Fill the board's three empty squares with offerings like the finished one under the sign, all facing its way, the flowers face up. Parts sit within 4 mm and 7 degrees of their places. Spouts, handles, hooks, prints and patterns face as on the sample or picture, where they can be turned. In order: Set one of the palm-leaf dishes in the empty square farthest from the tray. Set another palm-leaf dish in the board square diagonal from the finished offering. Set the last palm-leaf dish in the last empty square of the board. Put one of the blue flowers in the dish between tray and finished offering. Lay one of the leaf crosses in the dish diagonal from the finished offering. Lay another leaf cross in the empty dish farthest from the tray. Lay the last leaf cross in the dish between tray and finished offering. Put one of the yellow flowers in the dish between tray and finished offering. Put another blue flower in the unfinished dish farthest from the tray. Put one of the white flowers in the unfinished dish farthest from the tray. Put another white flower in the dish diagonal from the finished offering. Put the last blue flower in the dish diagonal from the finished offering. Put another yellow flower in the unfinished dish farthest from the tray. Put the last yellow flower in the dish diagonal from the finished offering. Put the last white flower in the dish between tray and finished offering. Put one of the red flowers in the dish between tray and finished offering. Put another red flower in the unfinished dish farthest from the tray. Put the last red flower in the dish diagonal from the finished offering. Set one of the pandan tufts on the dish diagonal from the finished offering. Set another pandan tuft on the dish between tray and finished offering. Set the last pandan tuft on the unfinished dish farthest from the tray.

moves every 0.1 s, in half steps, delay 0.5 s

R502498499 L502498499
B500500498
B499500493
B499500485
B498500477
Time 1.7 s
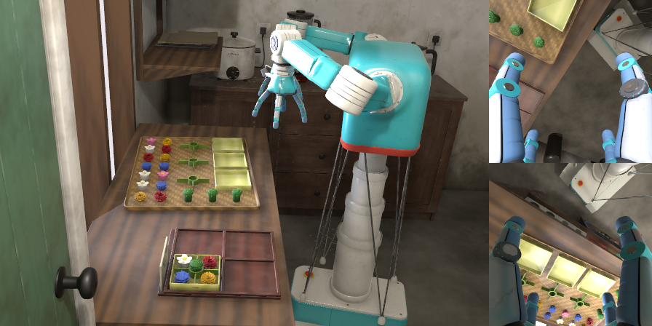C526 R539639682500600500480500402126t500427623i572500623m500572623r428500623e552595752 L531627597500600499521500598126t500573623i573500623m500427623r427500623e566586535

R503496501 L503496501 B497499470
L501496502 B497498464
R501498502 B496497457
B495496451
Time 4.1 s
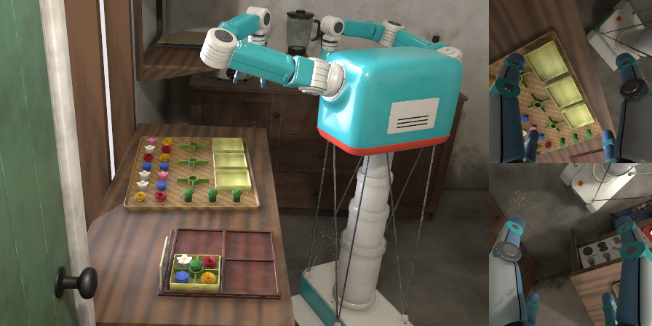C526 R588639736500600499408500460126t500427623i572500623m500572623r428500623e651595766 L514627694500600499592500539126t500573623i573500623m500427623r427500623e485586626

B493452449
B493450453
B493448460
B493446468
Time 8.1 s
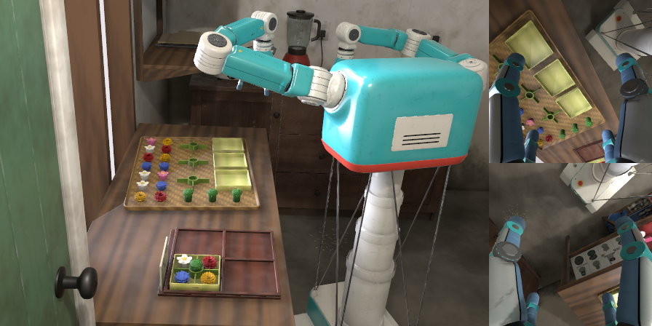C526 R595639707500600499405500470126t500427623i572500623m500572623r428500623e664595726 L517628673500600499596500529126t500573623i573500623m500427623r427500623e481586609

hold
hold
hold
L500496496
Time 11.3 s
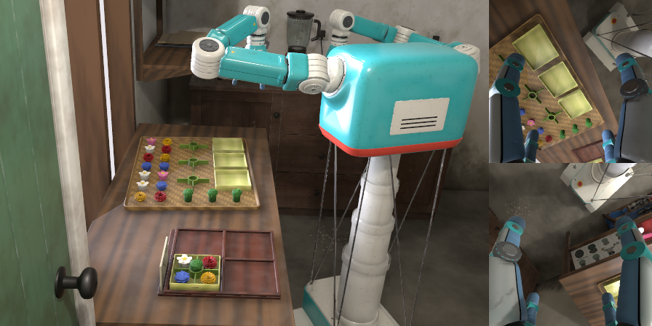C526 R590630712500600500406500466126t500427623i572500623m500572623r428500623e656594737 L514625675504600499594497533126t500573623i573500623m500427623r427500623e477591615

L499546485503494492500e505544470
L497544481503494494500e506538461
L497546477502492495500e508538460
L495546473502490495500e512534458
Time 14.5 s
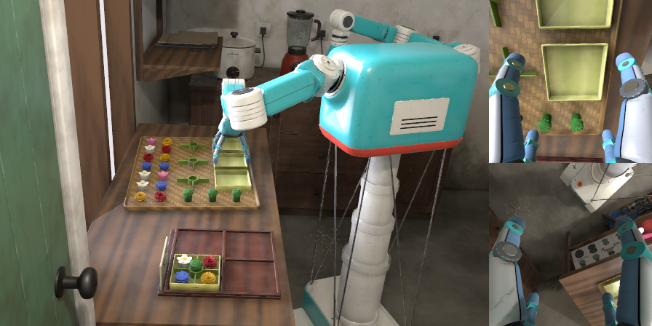C526 R590630712500600500406500466126t500427623i572500623m500572623r428500623e656594737 L497670622500600500566500575126t500573623i573500623m500427623r427500623e506606551

hold
hold
L502504499t500499500i499500500m500501500r501500500
L504536500500498500500t500491500i491500500m500509500r509500500e509548500
L508568503t500488500i488500500m500512500r512500500e519588501
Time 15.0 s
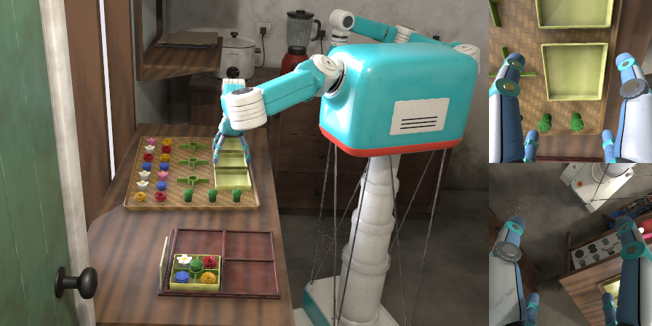C526 R590630712500600500406500466126t500427623i572500623m500572623r428500623e656594737 L497670622500600500566500575126t500573623i573500623m500427623r427500623e506606552

L509582504501498502500t500489500i489500500m500511500r511500500e519580506
L507578505501498502500t500492500i495500500m500505500r505500500
L504562503t500497501i492500501m500508501r508500501
L502544499t500504500i498500500m500502500r502500500
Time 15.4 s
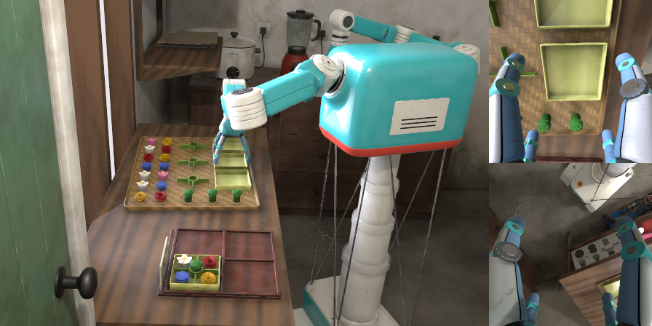C526 R590630712500600500406500466126t500427623i572500623m500572623r428500623e656594737 L497672622500600500566500575126t500572623i572500623m500428623r428500623e506606551

L502522499t500501499i497500499m500503499r503500499
L500504500t500498499i500500499m500500499r500500499
Lt500497500i497500500m500503500r503500500
Lt500486501i481500500m500519500r519500500
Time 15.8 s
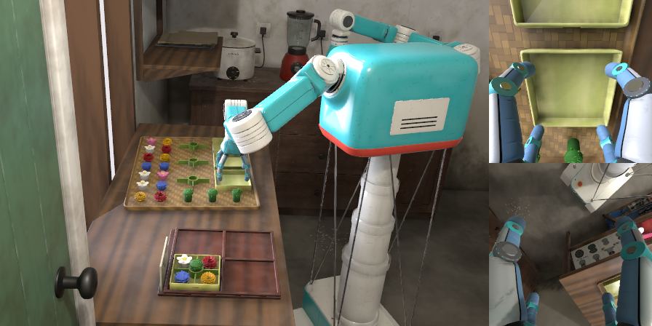C526 R590630712500600500406500466126t500427623i572500623m500572623r428500623e656594737 L499689623500600500565500576106t500559624i560500624m500440624r440500624e509621553

Lt500498500i501500500m500499500r499500500
Li504500500m500496500r496500500
Lt500513499i517500499m500483499r483500499
Lt500512500i516500499m500484499r484500499
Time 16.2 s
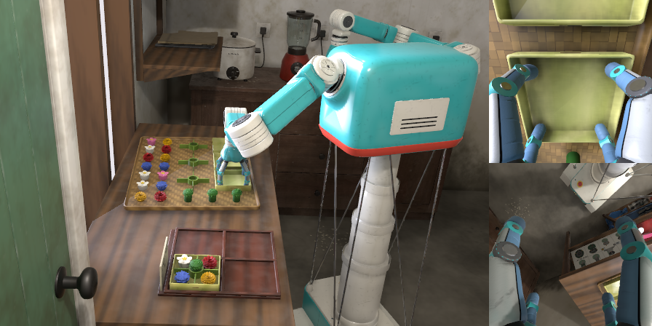C526 R590630712500600500406500466126t500427623i572500623m500572623r428500623e656594737 L499694623500600500565500576102t500559623i557500623m500443623r443500623e509624553

hold
Lt500506500
Lm500497500r497500500
hold
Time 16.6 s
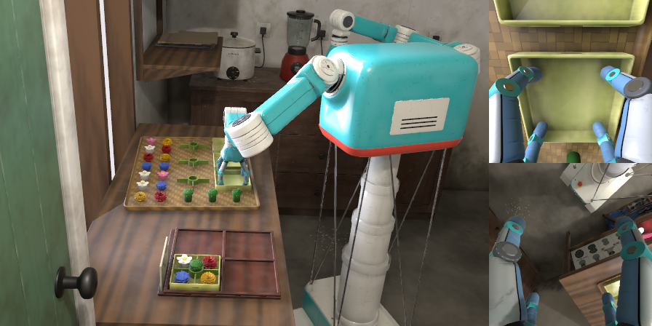C526 R590630712500600500406500466126t500427623i572500623m500572623r428500623e656594737 L499694623500600500565500576096t500555623i554500624m500446624r446500624e509624553

Li502500500
Lt500502499
L502488499
L501468497m500498499r498500499
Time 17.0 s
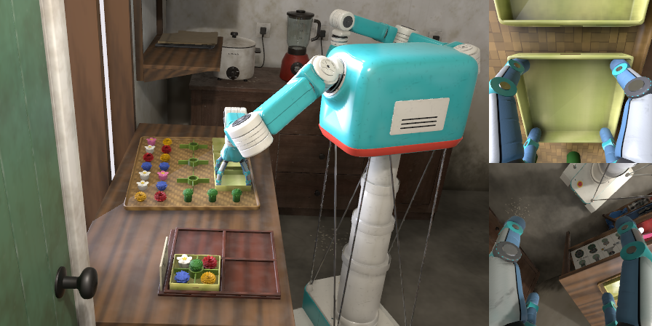C526 R590630712500600500406500466126t500427623i572500623m500572623r428500623e656594737 L499694623500600500565500576121t500567623i567500623m500433623r433500623e509624553

L498446492500496500500i503500499m500497499r497500499
L494430480500494500500t500503499
L484434456500486500500e541484463
L470454425500474500500e582522450
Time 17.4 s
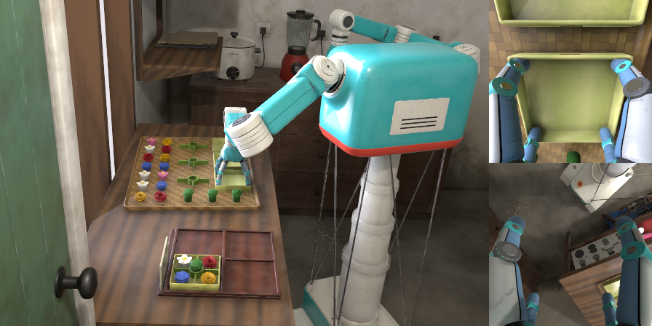C526 R590630712500600500406500466126t500427623i572500623m500572623r428500623e656594737 L499693623500600500565500576121t500567623i567500624m500433624r433500624e509624553

L463476404500466500500i504500499m500496499r496500499e606552456
L463492395500464500500e601542465
L466498396500464500500t500504499e587530477
L469500394500464500500e576522485
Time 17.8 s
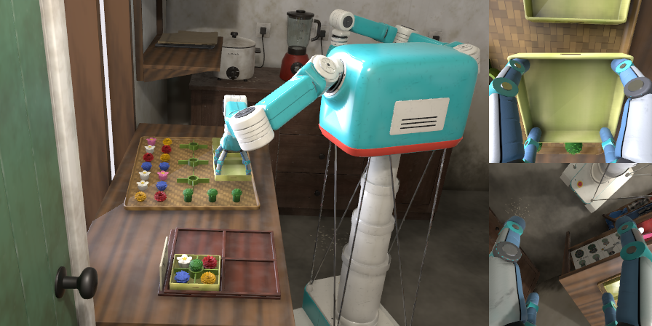C526 R590630713500600500406500466126t500427623i572500623m500572623r428500623e656594737 L498681620499600500562500578121t500567623i567500624m500433623r433500623e510619551

L472500395500464500500i505500498m500495498r495500498e562514490
L475500391498464501500e554518496
L481500390497464499500t500505499e546514498
L485500393500464500500e538502496
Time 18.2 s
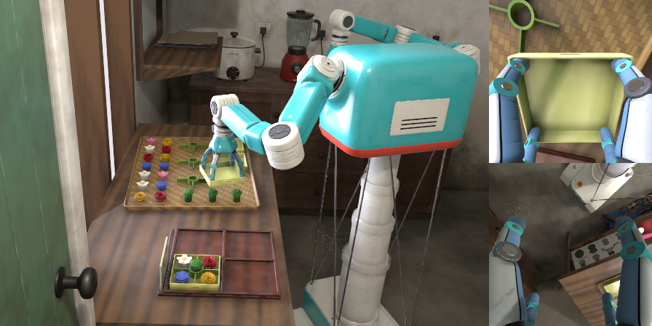C526 R590630712500600500406500466126t500427623i572500623m500572623r428500623e656594737 L490677599500600501541499591121t500567623i567500624m500433624r433500624e530625541

L489498393500464500500i506500498m500494498r494500498e533506498
L496498389500464500500t500505498e530516505
L503500390500464500500e528508501
L509500392498464501500t500506498e525492496
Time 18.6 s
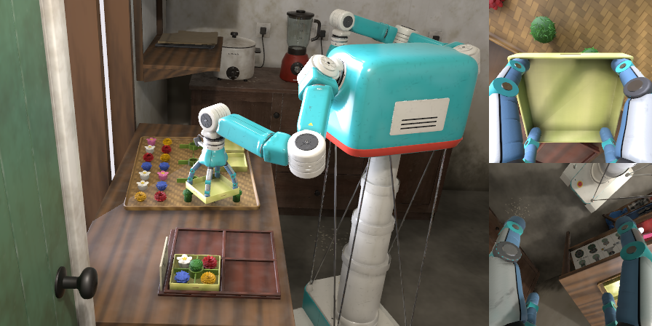C526 R590630712500600500406500466126t500427623i572500623m500572623r428500623e656594737 L484677576500600501514499599121t500567623i567500624m500433624r433500624e545630539

L516498392497464499500t500506498m500493498e526486493
L525498392500464500500i507500498r493500498e522500500
L535500398500464500500e523514506
L546500402499464498500t500506497i507500497m500493497e527506504
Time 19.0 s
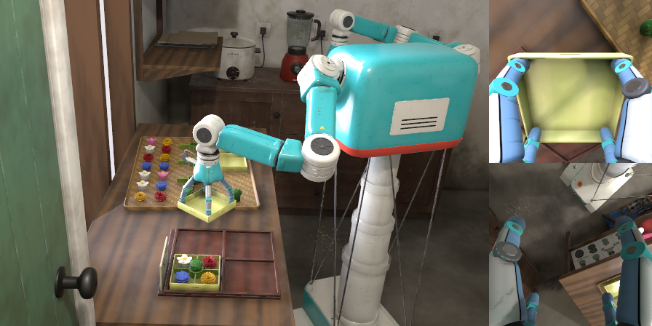C526 R590630712500600500406500466126t500427623i572500623m500572623r428500623e656594737 L483677552500600501486499599122t500567624i567500624m500433624r433500624e553632539

L552500405497464499500t500507497e530492498
L561500409498464501500i508500497m500492497r492500497e534486496
L563502422500466500500i508500497m500492497e531500504
L562504434500472500500e523514509
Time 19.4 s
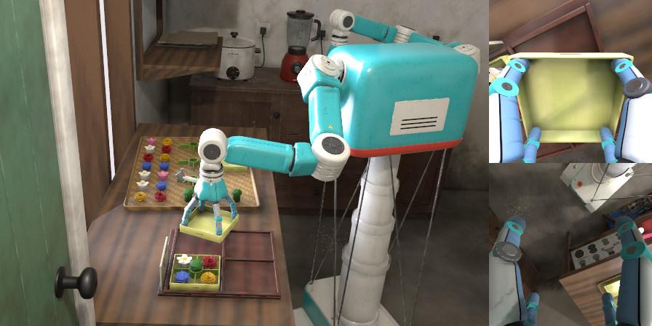C526 R590630712500600500406500466126t500427623i572500623m500572623r428500623e656594737 L487677528500600501460499592122t500567624i567500624m500433624r433500624e558631538

L550510453500482500500e518514509
L535510468t500508497r492500496
L520508483i509500496m500491496r491500496
L508504494
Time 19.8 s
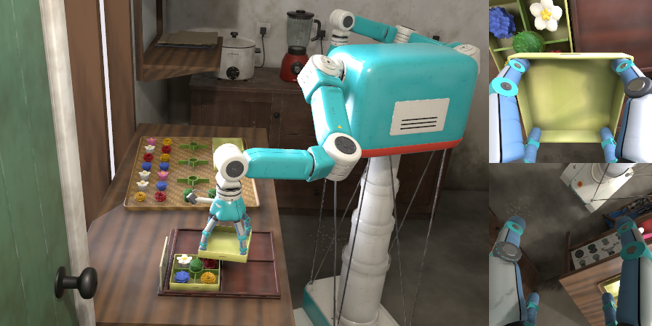C526 R590630712500600500406500466126t500427623i572500623m500572623r428500623e656594737 L500677508500600500436499577122t500567623i567500624m500433624r433500624e564630538

L502500499
hold
Lt500509498i510500497m500490497
L505506502r490500496
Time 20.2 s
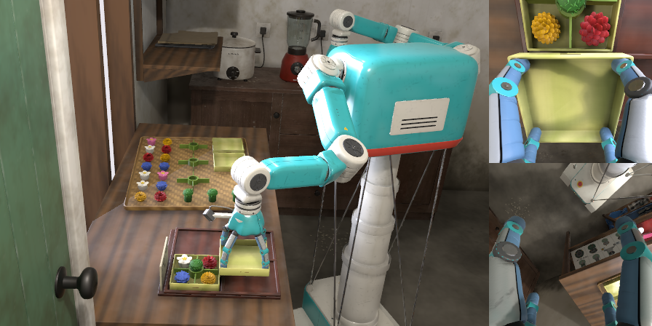C526 R590630712500600500406500466126t500427623i572500623m500572623r428500623e656594737 L509680499499600501428499569122t500567623i567500624m500433624r433500624e569632539

L513522507500498500500t500508498
L516534510t500508497
L513534507m500489496
L507530505i511500496r489500496
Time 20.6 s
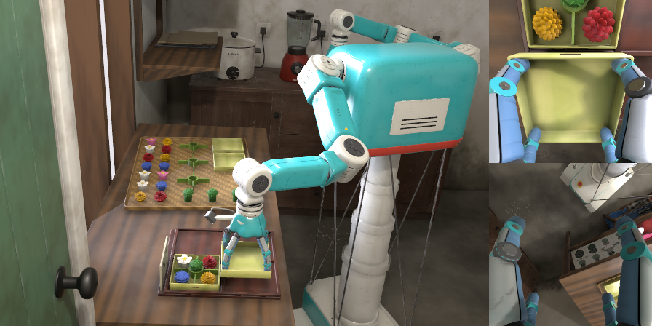C526 R590630712500600500406500466126t500427623i572500623m500572623r428500623e656594737 L510680498500600500428499570122t500567623i567500623m500433623r433500623e569632540

L504522503t500509497
L500512500m500489495
L500504500t500509496i511500495
L500500500m500488495r488500496
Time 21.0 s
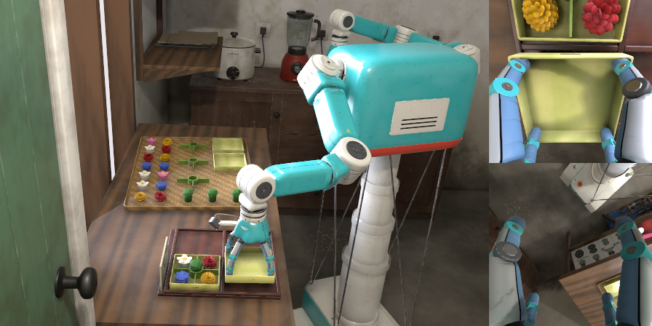C526 R590630712500600500406500466126t500427623i572500623m500572623r428500623e656594737 L513686499500600500428499569122t500567624i567500624m500433624r433500623e572634541

Li512500495
Li512500495m500488495r488500495
L501500497500502500500
L501502493500504500500t500509497m500487495
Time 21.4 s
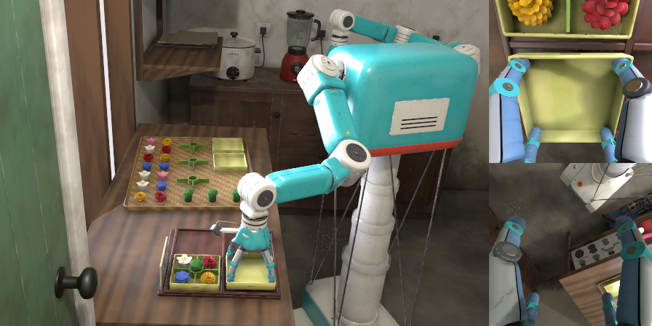C526 R590630712500600500406500466126t500427623i572500623m500572623r428500623e656594737 L513690500500600500428499569122t500567624i567500624m500433624r433500623e572636542

L500506491i513500495
L500510496r487500495
L500508500t500508498e498510505
Lm500487494e498510505
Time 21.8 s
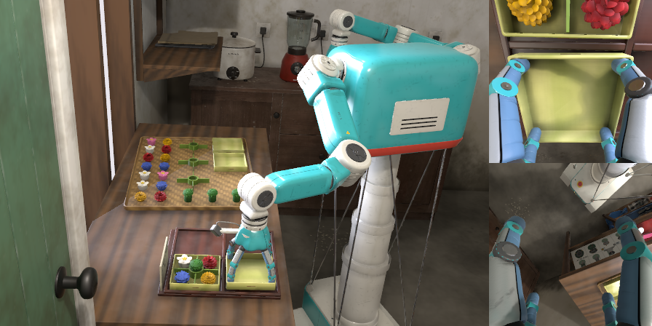C526 R590630712500600500406500466126t500427623i572500623m500572623r428500623e656594737 L513690500500600501428499569122t500567623i567500623m500433623r433500624e572636542

R499498498 Li513500494r487500494
Li514500494m500486494
Lr486500494
Lt500494499i496500499m500505499r504500499
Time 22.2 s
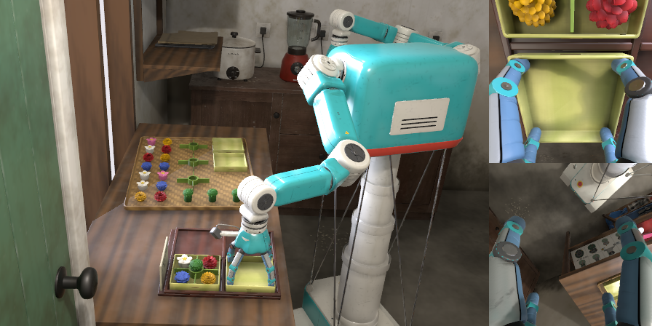C526 R590630712500600500406500466126t500427623i572500623m500572623r428500623e656594737 L513691499500600500429500570122t500567623i567500624m500433624r433500624e571636542

Lt500494500i498500500m500502500r502500500
Lt500495501i492500502m500509502r509500502
Lt500496501i491500502m500509502r509500502
Lm500509502r508500502
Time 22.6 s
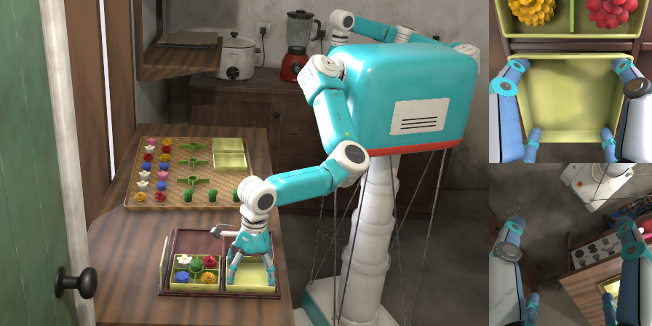C526 R590630712500600500406500466126t500427623i572500623m500572623r428500623e656594737 L513692499499600499429500570122t500567624i567500623m500433623r433500623e571637543

hold
Lt500498500i497500500m500506501r504500500
Lt500498500i497500500
Lt500498500i497500500m500505500r503500500
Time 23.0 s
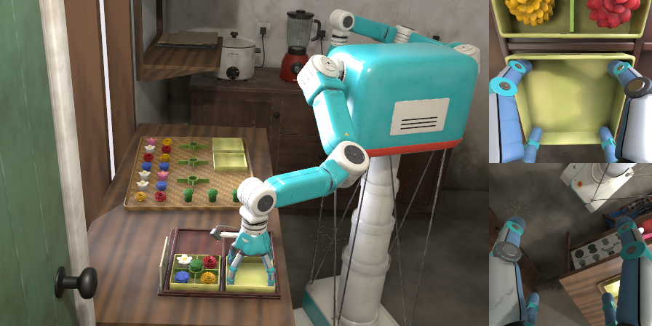C526 R590630712500600500406500466126t500427623i572500623m500572623r428500623e656594737 L513692499500600500429500570113t500562624i563500624m500436623r437500624e571637543

Lt500497500i496500500m500506500r503500500
Lt500496500i496500500m500506500r504500500
Lt500496500i496500500m500506500
Lt500496499i496500499m500506499r504500499
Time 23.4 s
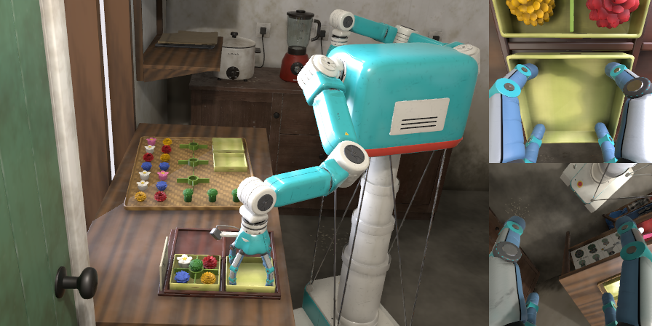C526 R590630712500600500406500466126t500427623i572500623m500572623r428500623e656594737 L513692499500600500429500570104t500559624i557500625m500442624r444500625e571637543

Lt500502499i505500499m500497499r495500499
Lm500495499
Li506500499m500493499r494500499
Lm500494499
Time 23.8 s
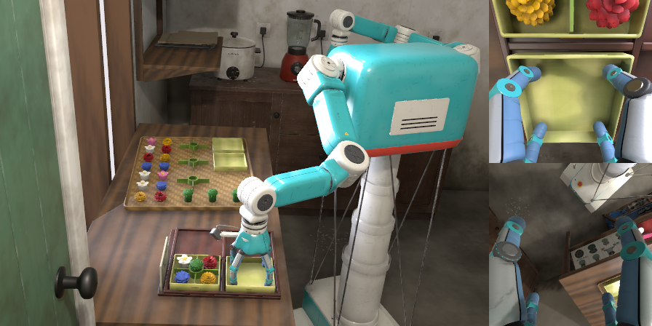C526 R590630712500600500406500466126t500427623i572500623m500572623r428500623e656594737 L513692499500600500429500570097t500555624i553500625m500446624r448500625e571637543

hold
L500486500m500500501
L500466500m500502501
L498452513
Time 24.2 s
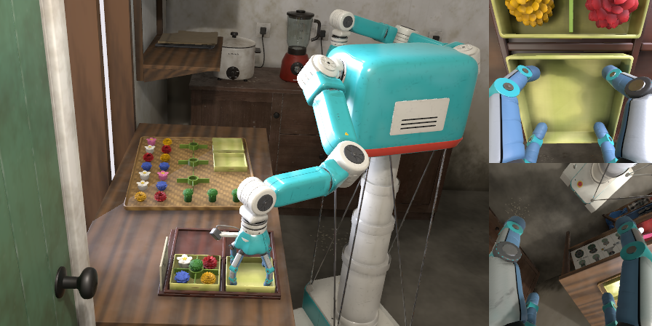C526 R590630712500600500406500466126t500427623i572500623m500572623r428500623e656594737 L513692499500600500429500570098t500556623i555500624m500445623r445500624e571637543

L491448539
L483456567m500501500e515508508
L479474590e512522514
L477488602e508528519
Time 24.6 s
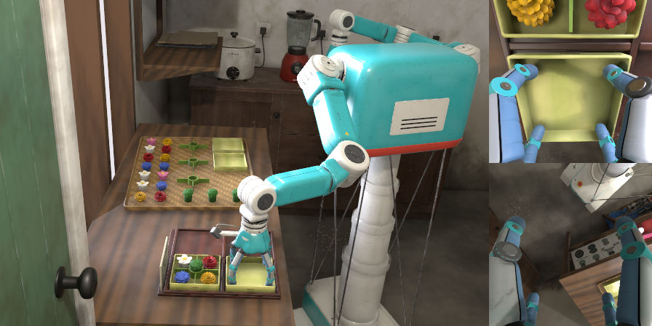C526 R590630712500600500406500466126t500427623i572500623m500572623r428500623e656594737 L513690499500600501429499570102t500557623i557500623m500441623r444500623e571637542

L477494602e500528518
L478496604502498499500e496530518
L479498606e490532519
L481498605e485532519
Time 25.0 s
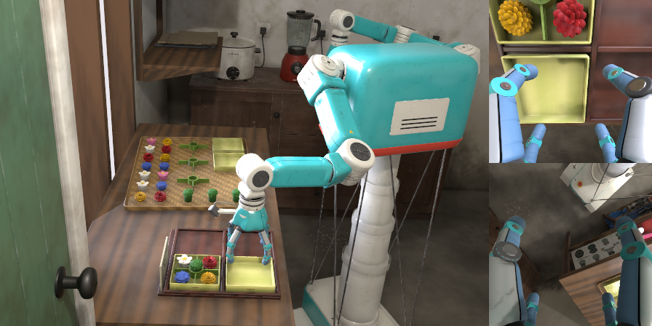C526 R590630712500600500406500466126t500427623i572500623m500572623r428500623e656594737 L511681510499600500429499570100t500557623i557500623m500443623r443500623e574635542

L480498603500498500500e479528516
L480498603e477512503
L481496605e473498492
L483496606e463494490
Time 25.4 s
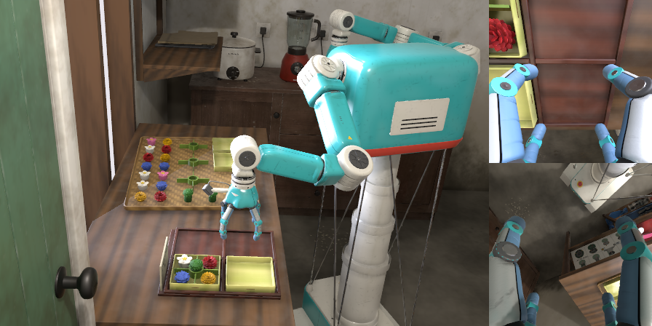C526 R590630712500600500406500466126t500427623i572500623m500572623r428500623e656594737 L505680533500600500428500570100t500557623i557500623m500443623r443500623e575642546

L486498607502498499500e454494490
L486498607e443494491
L485496605e430486487
L486496607502498499500e417476485
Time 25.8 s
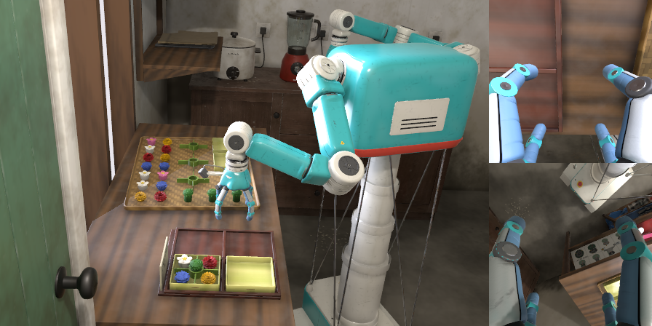C526 R590630712500600500406500466126t500427623i572500623m500572623r428500623e656594737 L501680556500600500427500569100t500557623i557500623m500443623r443500623e571647549

L488496606e405472491
L490496607e398484508
L490496607e391486521
L490496607502498499500e382474528
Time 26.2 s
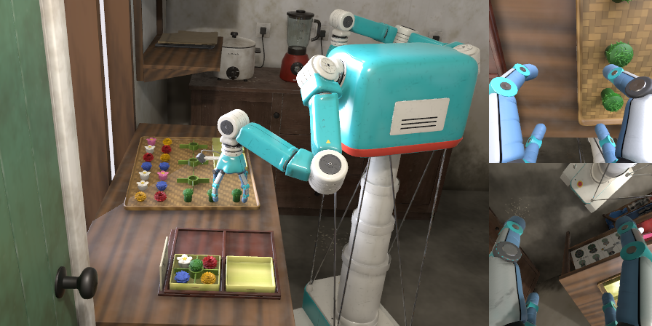C526 R590630712500600500406500466126t500427623i572500623m500572623r428500623e656594737 L497680579500600500427500568100t500557623i557500623m500443623r443500623e561645547

L492496606e378464539
L495498607500498500500e379464554
L495496607e386468571
L495496607502498499500e401482583
